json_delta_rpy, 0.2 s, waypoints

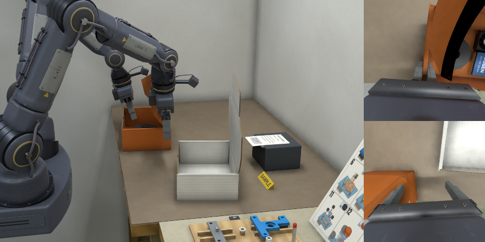R 465 25 969, 7 27 -96, -8 -96 -27, 109. L 398 347 896, 26 -2 -96, -8 -100 -1, 10. Base. Camera 249 -1378 1459, 18 93 -32, 98 -19 0

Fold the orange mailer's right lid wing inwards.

{"right": {"position": {"x": -11.4, "y": 33.8, "z": 1.4}, "rotation": {"roll": -2.6, "pitch": -13.8, "yaw": 0.8}, "grip": 1.00}, "left": {"position": {"x": 0.4, "y": 0.0, "z": -4.8}, "rotation": {"roll": -0.9, "pitch": 0.2, "yaw": 0.2}, "grip": 0.07}}
